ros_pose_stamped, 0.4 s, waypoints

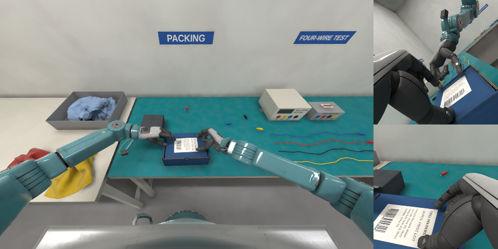R 445 -55 106, 7 71 -71, 100 -7 3, 36, tips 11 12 124, 13 83 125, 6 44 74. L 441 80 118, 3 -67 -74, -3 74 -67, 28, tips 16 -16 125, 15 -75 125, 7 -44 74. Base. Head 0 50. Camera 132 -1 615, 64 0 -77, 0 -100 0
right_pose: {position: {x: 0.4445, y: -0.0546, z: 0.1061}, orientation: {x: -0.670, y: -0.635, z: -0.288, w: 0.253}}
right_gripper: {position: 0.0359}
right_thumb: {thumb_x: 0.0115, thumb_y: 0.0124, thumb_z: 0.1242}
right_index: {index_x: 0.0134, index_y: 0.0830, index_z: 0.1253}
right_middle: {middle_x: 0.0065, middle_y: 0.0437, middle_z: 0.0739}
left_pose: {position: {x: 0.4406, y: 0.0801, z: 0.1180}, orientation: {x: -0.019, y: 0.934, z: -0.358, w: 0.009}}
left_gripper: {position: 0.0284}
left_thumb: {thumb_x: 0.0157, thumb_y: -0.0158, thumb_z: 0.1249}
left_index: {index_x: 0.0151, index_y: -0.0750, index_z: 0.1253}
left_middle: {middle_x: 0.0065, middle_y: -0.0435, middle_z: 0.0741}
base: {forward: 0.0000, left: 0.0000, turn_left: 0.000}
head: {pan: -0.001, tilt: 0.880}

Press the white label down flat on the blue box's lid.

right_pose: {position: {x: 0.4371, y: -0.1019, z: 0.1437}, orientation: {x: -0.671, y: -0.635, z: -0.288, w: 0.252}}
right_gripper: {position: 0.0321}
right_thumb: {thumb_x: 0.0153, thumb_y: 0.0143, thumb_z: 0.1242}
right_index: {index_x: 0.0144, index_y: 0.0798, index_z: 0.1253}
right_middle: {middle_x: 0.0064, middle_y: 0.0436, middle_z: 0.0740}
left_pose: {position: {x: 0.4289, y: 0.1294, z: 0.1522}, orientation: {x: -0.020, y: 0.934, z: -0.357, w: 0.008}}
left_gripper: {position: 0.0525}
left_thumb: {thumb_x: 0.0172, thumb_y: 0.0015, thumb_z: 0.1227}
left_index: {index_x: 0.0145, index_y: -0.0794, index_z: 0.1251}
left_middle: {middle_x: 0.0065, middle_y: -0.0434, middle_z: 0.0735}
base: {forward: 0.0000, left: 0.0002, turn_left: 0.000}
